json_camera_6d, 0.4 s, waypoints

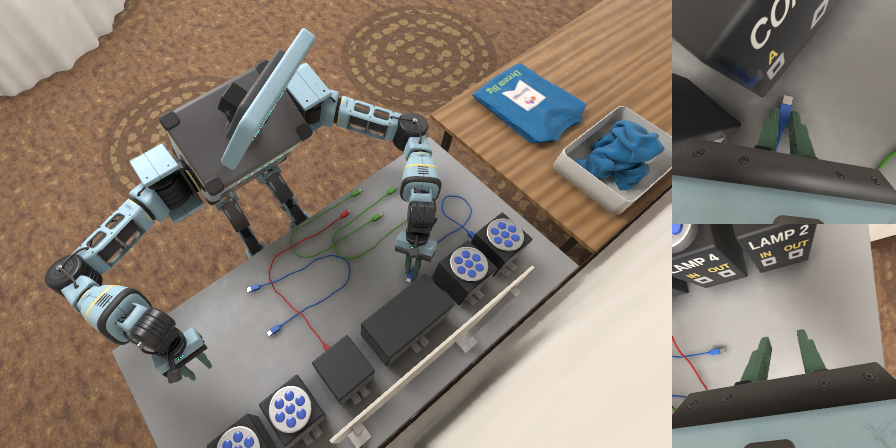R -346 368 1039, 25 67 70, -79 55 -25, 36. L 235 147 1270, -2 84 55, -88 -27 38, 15. Base. Camera 1233, -4 -47 -88
{"right": {"position": [-0.346, 0.368, 1.039], "rotation": [0.554, 0.490, -0.673, -0.793, 0.555, -0.250], "gripper": 0.036}, "left": {"position": [0.235, 0.147, 1.270], "rotation": [-0.469, 0.475, -0.745, -0.883, -0.274, 0.381], "gripper": 0.015}, "base": [0.000, 0.000, 0.000]}

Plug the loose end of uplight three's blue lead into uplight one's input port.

{"right": {"position": [-0.347, 0.368, 1.039], "rotation": [0.554, 0.489, -0.673, -0.793, 0.555, -0.250], "gripper": 0.036}, "left": {"position": [0.250, 0.092, 1.240], "rotation": [-0.127, 0.569, -0.813, -0.987, 0.013, 0.163], "gripper": 0.000}, "base": [0.000, 0.000, 0.000]}
